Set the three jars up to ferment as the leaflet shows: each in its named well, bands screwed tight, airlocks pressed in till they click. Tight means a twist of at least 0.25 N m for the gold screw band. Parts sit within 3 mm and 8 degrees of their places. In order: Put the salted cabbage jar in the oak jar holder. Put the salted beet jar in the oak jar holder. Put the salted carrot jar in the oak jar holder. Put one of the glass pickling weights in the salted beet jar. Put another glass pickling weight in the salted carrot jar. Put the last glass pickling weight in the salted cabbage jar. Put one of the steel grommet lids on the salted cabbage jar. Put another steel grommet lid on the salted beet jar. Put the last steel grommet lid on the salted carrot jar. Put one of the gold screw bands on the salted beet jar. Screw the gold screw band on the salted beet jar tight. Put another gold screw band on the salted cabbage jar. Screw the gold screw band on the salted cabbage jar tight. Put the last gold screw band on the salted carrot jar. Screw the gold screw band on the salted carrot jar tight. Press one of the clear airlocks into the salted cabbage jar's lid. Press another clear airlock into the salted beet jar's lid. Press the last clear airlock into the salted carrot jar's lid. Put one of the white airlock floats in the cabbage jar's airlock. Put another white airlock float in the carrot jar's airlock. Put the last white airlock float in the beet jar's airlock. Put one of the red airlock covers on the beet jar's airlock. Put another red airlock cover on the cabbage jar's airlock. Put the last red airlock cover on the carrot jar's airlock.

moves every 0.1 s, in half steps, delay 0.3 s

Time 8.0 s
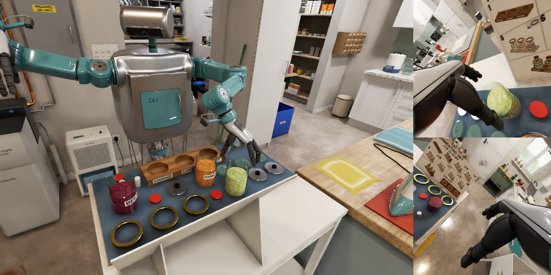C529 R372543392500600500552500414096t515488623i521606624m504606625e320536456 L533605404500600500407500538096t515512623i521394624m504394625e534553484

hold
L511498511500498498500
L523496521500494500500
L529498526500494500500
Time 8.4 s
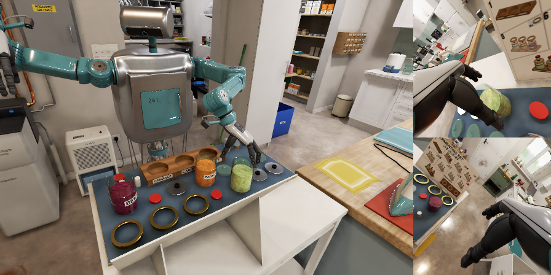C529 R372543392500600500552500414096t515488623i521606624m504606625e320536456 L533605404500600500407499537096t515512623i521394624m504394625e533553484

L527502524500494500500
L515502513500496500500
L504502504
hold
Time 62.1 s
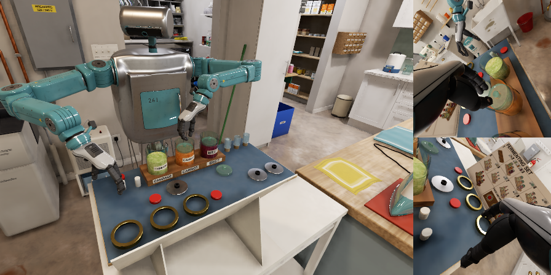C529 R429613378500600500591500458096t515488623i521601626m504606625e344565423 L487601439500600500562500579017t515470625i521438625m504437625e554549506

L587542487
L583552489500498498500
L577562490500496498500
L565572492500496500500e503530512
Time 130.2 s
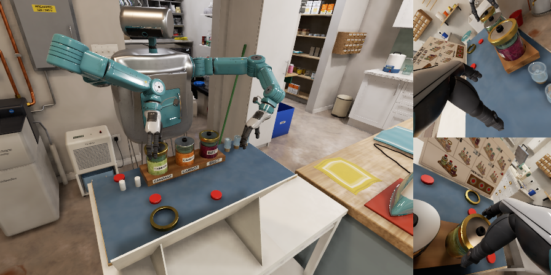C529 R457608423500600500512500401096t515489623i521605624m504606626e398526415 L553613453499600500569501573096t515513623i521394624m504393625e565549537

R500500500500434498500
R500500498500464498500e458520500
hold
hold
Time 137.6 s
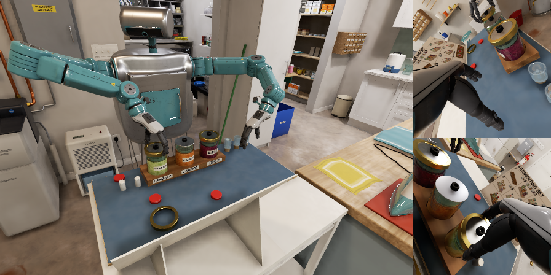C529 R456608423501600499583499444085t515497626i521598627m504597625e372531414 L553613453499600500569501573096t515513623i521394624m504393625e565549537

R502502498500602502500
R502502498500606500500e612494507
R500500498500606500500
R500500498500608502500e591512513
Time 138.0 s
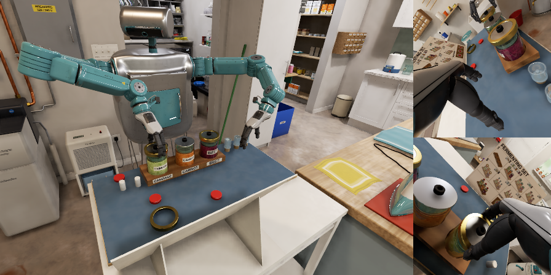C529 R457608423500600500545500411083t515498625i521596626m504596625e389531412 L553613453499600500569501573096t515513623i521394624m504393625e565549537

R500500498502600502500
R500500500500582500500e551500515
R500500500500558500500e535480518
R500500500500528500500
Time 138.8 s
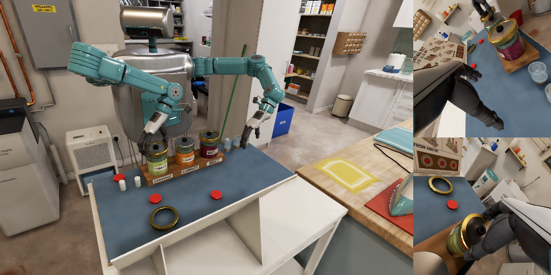C529 R457608423500600499439500421083t514498625i521596626m504596625e413531417 L553613453499600500569501573096t515513623i521394624m504393625e565549537

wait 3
R500498498t501508501i500495501m500497500
Rt500502500i500499500m500499500
Rt500499500i500501500m500501500
R500500500t500499500i500502500m500502500
R500500500500494500500t500499500i500503500m500503500
R500500500500480500500t500498500i500503500m500503500
R500500500500450500500t500494499i500505499m500507500
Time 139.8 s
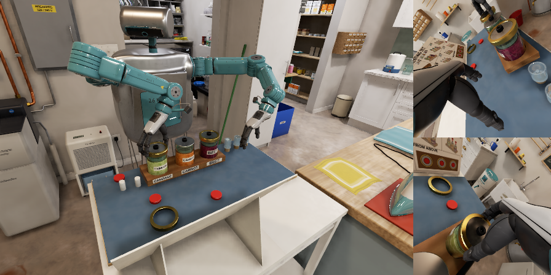C529 R457608423500600500439500421086t515496625i521597626m504597625e413531417 L553613453499600500569501573096t515513623i521394624m504393625e565549537

R500500502500424500500t500492498i500505499m500507500
R498500502500410500500t500495499i500504499e442484491
R500500502500406500500
R500500502500406500500
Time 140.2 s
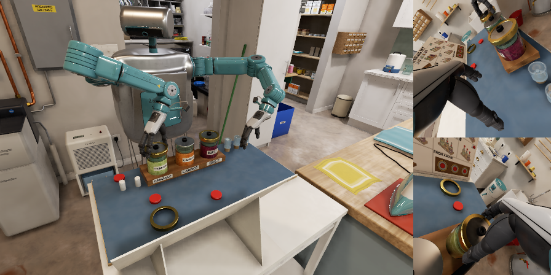C529 R457608423500600500469500405096t515491624i521604625m504604625e408529416 L553613453499600500569501573096t515513623i521394624m504393625e565549537

R498500502500408500500e408498491
R498500500500408500500
R500500500500410500500
R500500500500422500500t500499500e414524499
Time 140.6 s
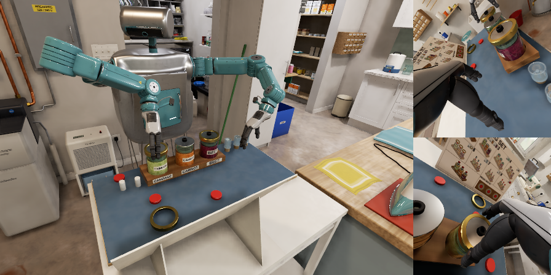C529 R457608423500600500528500404096t515488623i521605624m504606625e396528414 L553613453499600500569501573096t515513623i521394624m504393625e565549537

R498498500500440498500
R500500498500466498500
R500500498
hold
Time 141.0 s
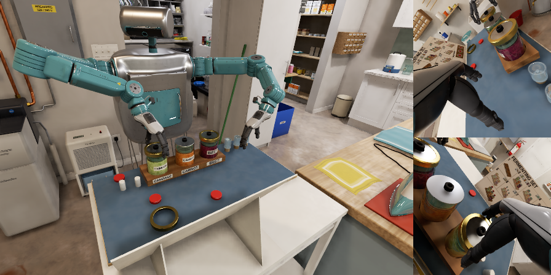C529 R457608423500600499578500438096t515488623i521605624m504606625e376530413 L553613453499600500569501573096t515513623i521394624m504393625e565549537

hold
hold
hold
hold
hold
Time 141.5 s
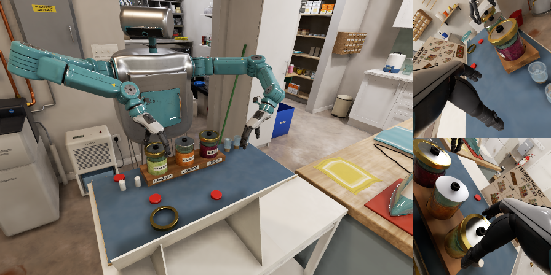C529 R457608423501600499584499446096t515487623i521605624m504606625e372531414 L553613453499600500569501573096t515513623i521394624m504393625e565549537

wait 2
Rt500506501i500496501m500495500
Rt500512501i500491501m500490500
Rt500513501i500487501m500488500
Rt500510501i500488500m500488500
Rt501502502i500499500m500497500
R502504500t501518504i499489502m500495500
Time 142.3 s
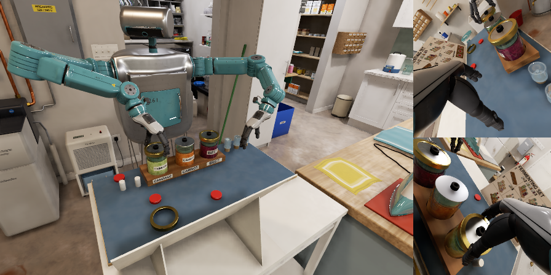C529 R457608423501600499584499445091t514493623i521598626m504599625e372531414 L553613453499600500569501573096t515513623i521394624m504393625e565549537

R500510500500500500500t501535502i499478502m500490500
R500514500t502544500i499472500m500487500
R500516500
R500516500t504543498i499471499m501486499
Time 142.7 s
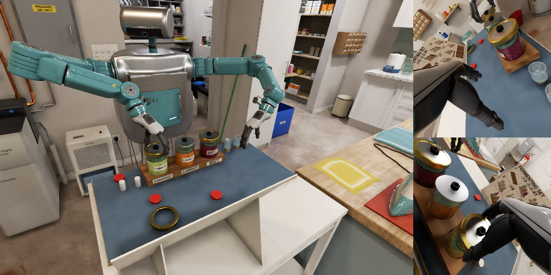C529 R457608423501600499584499446083t514496625i521594626m504594625e372532414 L553613453499600500569501573096t515513623i521394624m504393625e565549537

R500518500
Rt503543498i499472499
R500516500504510504500t503543498
R500516500504534504500
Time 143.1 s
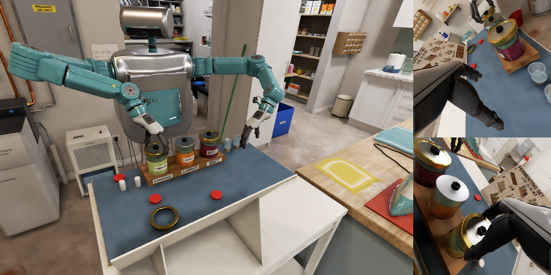C529 R457609423502600499584498446081t513498625i521594626m504594625e372533414 L553613453499600500569501573096t515513623i521394624m504393625e565549537

R500518498504562502500
R500518498504586502500
R500518498504596502500
R500520498504586504500
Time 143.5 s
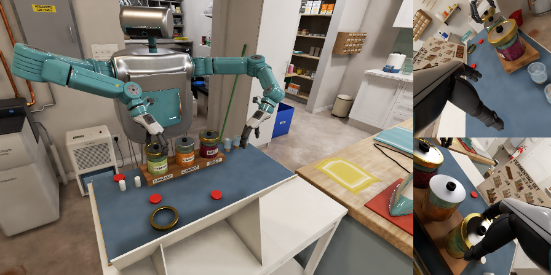C529 R457609423501600499574498432081t513498625i521594626m504594625e374533413 L553613453500600500569501573096t515513623i521394624m504393625e565549537

R500518500504568504500
R500518500504552502500
R500518500504542502500
R500518498504536502500
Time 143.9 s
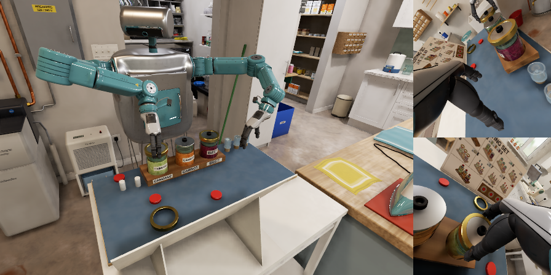C529 R457609423501600498516498401081t513498625i521594626m504594625e395535412 L553613453500600500569501573096t515513623i521394624m504393625e565549537

R500518498506532502500
R498516498506530502500
R498518498504526502500
R500518500504526500500
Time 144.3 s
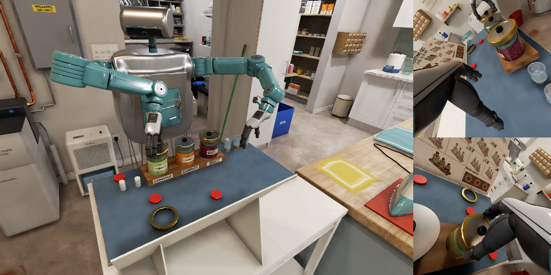C529 R457609423501600498491498400081t512498625i521594626m504594625e401536412 L553613453500600500569501573096t515513623i521394624m504393625e565549537

R500518500506526500500
R500518498506524500500
R500518498504524500500
R498516498504526500500
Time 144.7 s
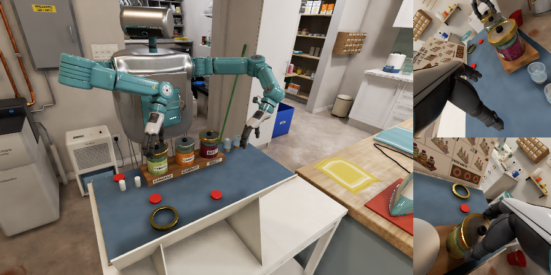C529 R457609423501600498472498404081t513498625i521594626m504594625e406538413 L553613453499600500569501573096t515513623i521394624m504393625e565549537

R498518498506526500500
R498518498506526498500
R498518500504522498500
R500518500504516500500
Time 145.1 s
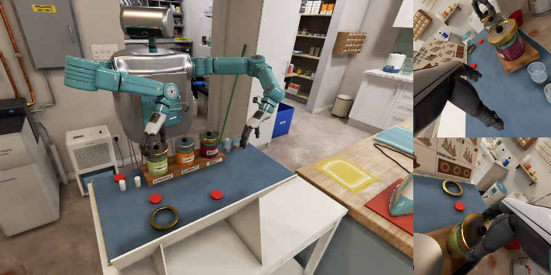C529 R457609423500600497455498411081t512498625i522594626m504594625e409539413 L553613453499600500569501573096t515513623i521394624m504393625e565549537

R498518498506512500500
R500502498500496500500
hold
hold
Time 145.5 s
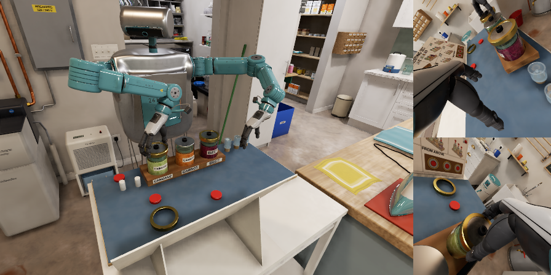C529 R457609423500600497444498417081t509498625i522594626m505595625e411540414 L553613453499600500569501573096t515513623i521394624m504393625e565549537

R500502498502502498500t504543498i499472499
hold
hold
hold
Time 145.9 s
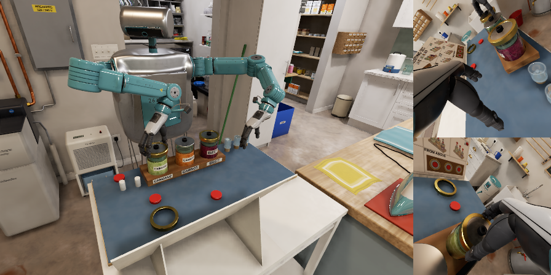C529 R457609423500600497447497415081t511498625i522594626m504595625e411540414 L553613453499600500569501573096t515513623i521394624m504393625e565549537

Rt503543498
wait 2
Rt502532500i499479500m500489500
R500502498t501511501i499493500m500496500e500488502
Rt500499500i500501500m500501500e502478506
Rt500499500i500501500
Rt500499500i500502500m500502500e502488504
R500498500t501500500i500502500m500502500e502480506
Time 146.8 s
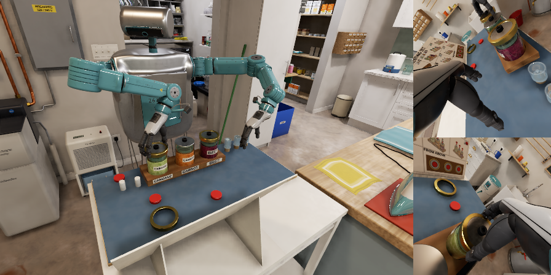C529 R457609422500600497446497416082t510497625i522594626m504595625e411538414 L553613453499600500569501572096t515513623i521394624m504393625e565549537

R500488500t502497499i500505500m500507500e501468510
R500474500t504494499i499507499m500509500e501454516
R500458500t504493499i499507499e493444518
R500450498500492500500t503496499e483452513
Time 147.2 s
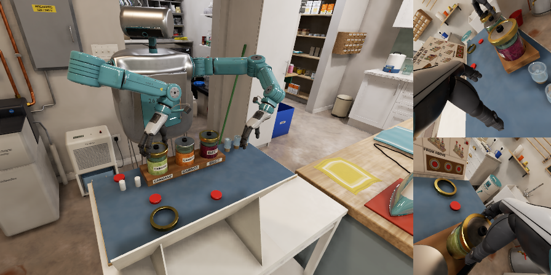C529 R457609422500600497446498416087t510494624i523597626m504597625e412535415 L553613452499600500569501573096t515513623i521394624m504393625e565549537

R503458484500466500500e462466502
R508476468502436500500
R515490445502422500500
R521500423500420500500
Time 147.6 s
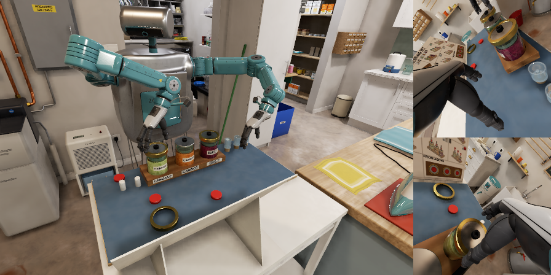C529 R457601422500600497448498415096t514488623i522605624m504606625e410525418 L553613453499600500569501572096t515513623i521394624m504393625e565549537

R526510405500420498500
R530520396500420498500
R530530394500424500500
R530540396500428500500
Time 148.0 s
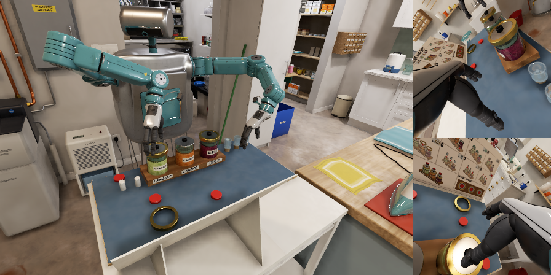C529 R460598411501600499497499400096t515488623i522606624m504606625e395525415 L553613453499600500569501573096t515513623i521394624m504393625e565549537

R528550401500430498500
R525556409500432498500e501544490
R521558423498438498500
R520558439498446498500
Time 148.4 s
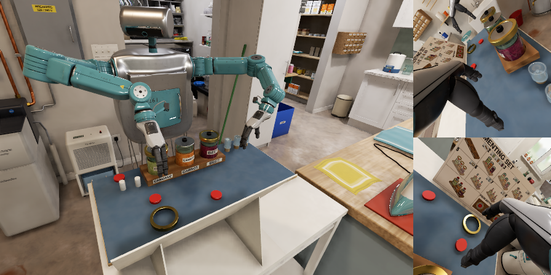C529 R466604390500600501551500414096t515488623i522606624m504606625e383535411 L553613453499600500569501573096t515513623i521394624m504393625e565549537

R515564451500448498500
R512574461498448498500
R508572474498454498500
R503558488498462500500
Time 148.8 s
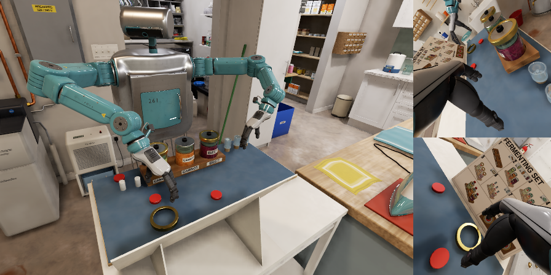C529 R471616374500600501584501446096t515488623i522605624m504606625e385545409 L553613452499600500569501573096t515513623i521394624m504393625e565549537

R500536496498476500500
hold
hold
R500500500
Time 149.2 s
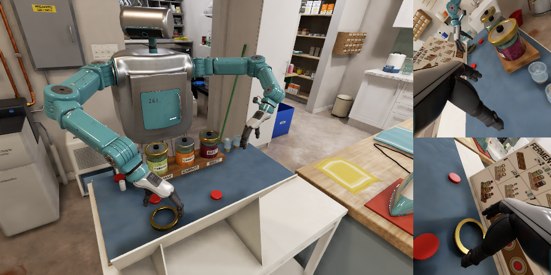C529 R472630368500600501597500476096t515488623i522605624m504606625e391562409 L553613452499600500569501573096t515513623i521394624m504393625e565549537

hold
hold
hold
hold
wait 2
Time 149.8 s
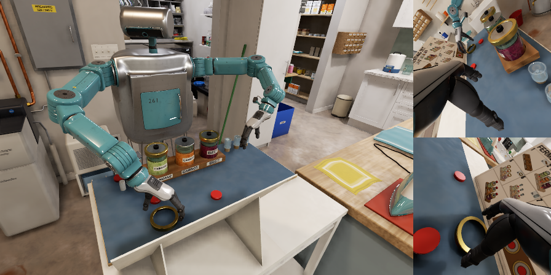C529 R472631368500600501598500480096t515488623i522605624m504606625e392564409 L553613453499600500569501573096t515513623i521394624m504393625e565549537

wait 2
R502512500
R504526500
R504528500
R502522500
R500512500
R500506500
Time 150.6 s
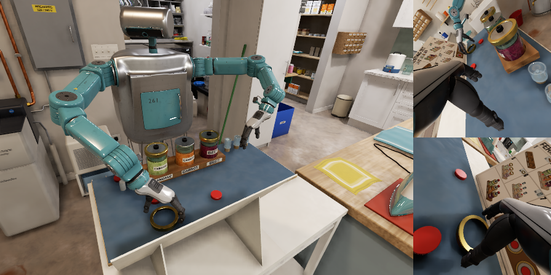C529 R473636368500600501598500480096t515488623i522605624m504606625e393566409 L553613453499600500569501573096t515513623i521394624m504393625e565549537

hold
hold
hold
hold
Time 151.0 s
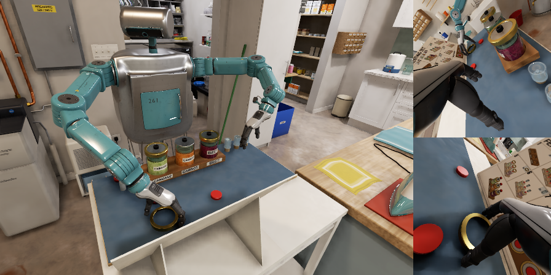C529 R473637368500600501598500480096t515488623i522605624m504606625e393567409 L553613453499600500569501573096t515513623i521394624m504393625e565549537

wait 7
Rt500510501i499492501m500494500
Rt500516501i499487501m500489500
Rt500510501i500486500m500487500
Ri500501500m500489501
Rt500506501i500498501m500501500
Rt500514502i500495502m500501501
Rt500518501i500491501m500499500
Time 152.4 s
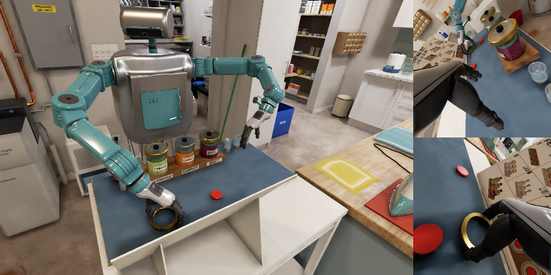C529 R473637368500600501598500480083t515498624i521596625m504597625e393567409 L553613453499600500569501573096t515513623i521394624m504393625e565549537

Rt501515501m500496500
R500496502500496500500i499490501m500495500
R500486502500488500500
R502472508500472500500
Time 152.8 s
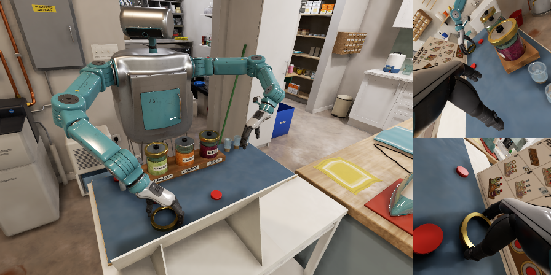C529 R473637368500600501598500480083t515500625i521598625m504598625e393567409 L553613453499600500569501573096t515513623i521394624m504393625e565549537

R502454526500448500500e516490501
R505440546500428500500e522482501
R508432565500422498500e522478499
R509434579500426500500e518476499
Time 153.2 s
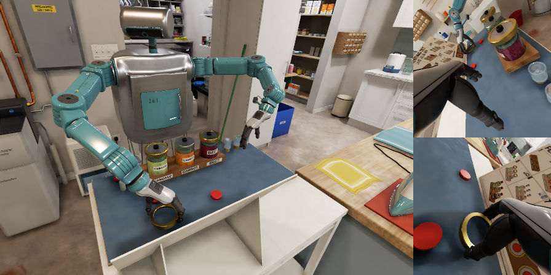C529 R473634369500600501600500490082t515500624i521597625m504598625e394567409 L553613453499600500569501573096t515513623i521394624m504393625e565549537

R509434585500432500500e514472499
R511438589500436500500e516472501
R511442591500440500500
R511444593500442502500
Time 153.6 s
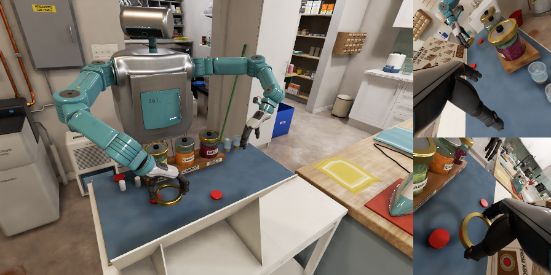C529 R475621381501600500591499542082t515500624i521597625m504598625e397563409 L553613452499600500569501573096t515513623i521394624m504393625e565549537

R510448595502440502500
R510452595502440500500
R510456597500438500500t499513500m501495500e546476509
R512460599500434500500e553474515
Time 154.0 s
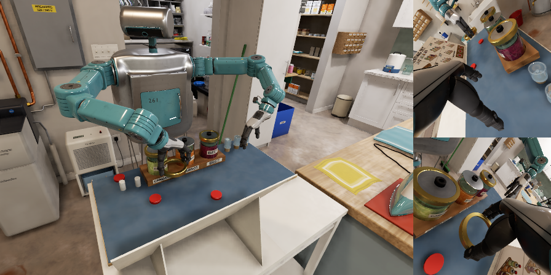C529 R477607402501600500559500580082t515500624i521597625m504598625e402557410 L553613453499600500569501573096t515513623i521394624m504393625e565549537

R512468599500426502500e563480524
R511478591500422500500e575488526
R508496575500420500500e574498530
R507512554500426502500t501514501m500496500e566504534
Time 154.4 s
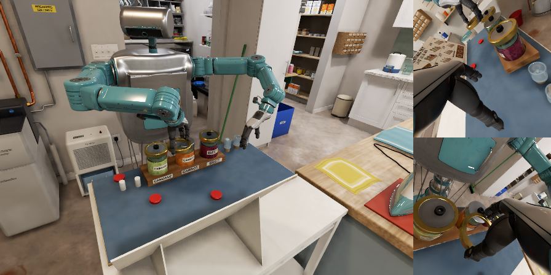C529 R479599420501600500522500598082t514500624i521597625m504597625e409553411 L553613453499600500569501573096t515513623i521394624m504393625e565549537

R504518532500442500500
R501518514500462500500
hold
R500504500500496502500
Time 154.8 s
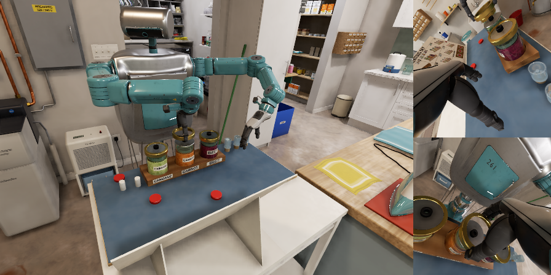C529 R482598437501600500461500592082t514500624i521597625m504597625e426552419 L553613452499600500569501573096t515513623i521394624m504393625e565549537

hold
hold
hold
hold
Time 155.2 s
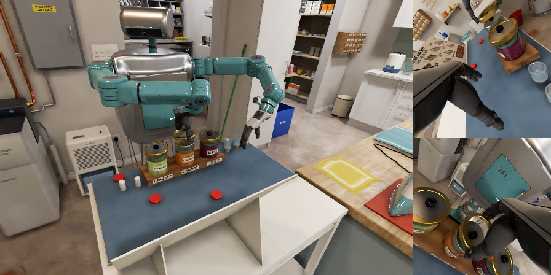C529 R482600438500600501450500586082t514500624i521597625m504597625e428553420 L553613452499600500569501573096t515513623i521394624m504393625e565549537

hold
hold
Rt502514501
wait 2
R502514498
R502526498
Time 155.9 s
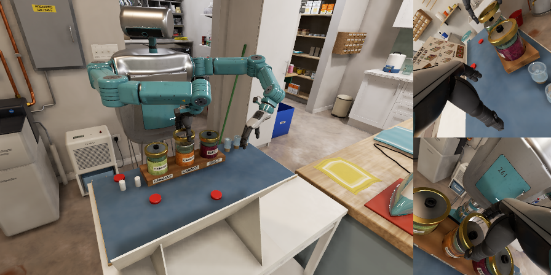C529 R482600438500600501450500587082t515500624i521597625m504597625e428553420 L553613453499600500569501573096t515513623i521394624m504393625e565549537

R502530500
R500524500500500498500
R500518500
R500514500500504500500
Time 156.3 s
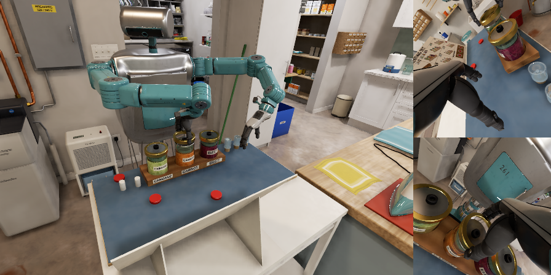C529 R482603438500600501450499587082t515500624i521597625m504597625e428555420 L553613453499600500569501573096t515513623i521394624m504393625e565549537

R500508500500526500500
R498504500500554500500e457500473
R498502502500580500500
R498502502502598500500
